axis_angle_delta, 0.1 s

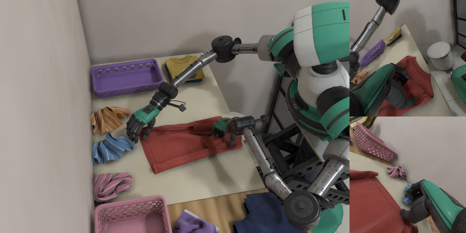R 704 -117 790, 37 28 -89, 71 53 46, 35, tips 15 22 124, 21 72 125, 4 72 125, -13 72 122, -28 75 109. L 366 -59 778, 1 -3 -100, -15 99 -3, 50, tips 13 -12 124, 21 -77 125, 4 -79 125, -12 -73 122, -28 -75 109. Base. Camera 746 785 1772, -14 -71 -69, -98 20 0

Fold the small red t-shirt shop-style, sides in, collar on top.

right position: 0.3 -0.3 -0.1; thumb: 0.0 0.0 0.0; index: 0.0 0.0 0.0; middle: 0.0 0.1 0.0; ring: 0.0 0.0 0.0; little: 0.0 0.0 0.0
left position: -0.4 0.1 -0.2; rotation: -0.80 0.30 -0.52 0.4; gripper: 4.9; thumb: 0.2 0.0 0.0; index: 0.0 0.1 0.0; middle: 0.0 0.1 0.0; ring: 0.0 0.0 0.0; little: 0.0 0.1 0.0
base: 0.0 0.0 0.0
